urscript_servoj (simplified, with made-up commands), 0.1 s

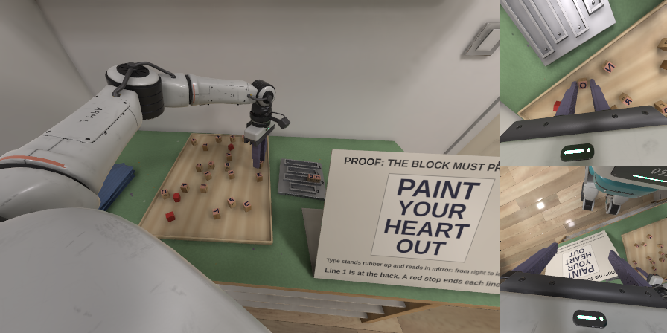R joints 155 31 -114 94 -36 101 -123, 343 -146 377, 0 0 -100, 0 100 0, 128. L joints 99 38 -110 69 -78 78 -59, 573 296 32, 1 0 -100, -100 -4 -1, 31. Torso joints 290. Base. Head 34 43. Camera 139 46 465, 61 41 -68, 56 -83 0
right: servoj([2.7074, 0.5341, -1.9884, 1.6407, -0.6229, 1.7682, -2.1508])
right: rq_move(0)
left: servoj([1.7215, 0.6707, -1.9257, 1.2085, -1.3675, 1.3675, -1.0320])
left: rq_move(194)
set_torso([0.290])
set_base([0.000, 0.000, 0.0000])
set_head([0.5907, 0.7426])

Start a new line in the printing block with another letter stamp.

left: servoj([1.7212, 0.6708, -1.9255, 1.2094, -1.3684, 1.3659, -1.0315])
left: rq_move(255)
set_base([0.000, 0.000, -0.0003])
set_head([0.5879, 0.7420])
